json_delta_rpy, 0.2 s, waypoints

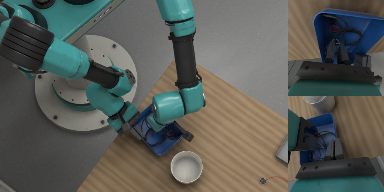R 602 -103 853, 75 5 -66, -1 -100 -9, 2. L 623 -23 845, -11 -6 -99, -8 -99 7, 13. Camera 976 -305 2354, -29 19 -94, 68 73 -6

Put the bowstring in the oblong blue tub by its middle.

{"right": {"position": {"x": -0.2, "y": 0.3, "z": 0.7}, "rotation": {"roll": 0.0, "pitch": 0.0, "yaw": -0.5}, "grip": 0.00}, "left": {"position": {"x": 6.8, "y": 7.3, "z": 30.0}, "rotation": {"roll": -1.1, "pitch": -5.2, "yaw": 0.3}}}
